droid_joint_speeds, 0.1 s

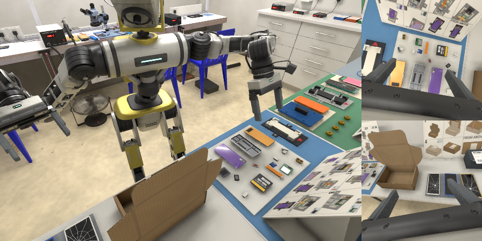R joints -30 35 74 143 -82 85 -20, 287 -357 250, 78 36 -52, 45 -89 5, 110. L joints 74 81 -60 134 -106 89 62, 390 317 211, 45 9 -89, 19 -98 0, 110. Torso joints 372. Base. Camera 766 -195 609, -71 33 -62, 42 91 0

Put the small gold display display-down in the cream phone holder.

[0.00, 0.00, 0.00, 0.00, 0.00, 0.00, 0.00, 0.00, -0.13, 0.08, -0.08, 0.03, -0.13, -0.17, 0.00, 0.00, 0.000, 0.000, 0.000, 0.00]
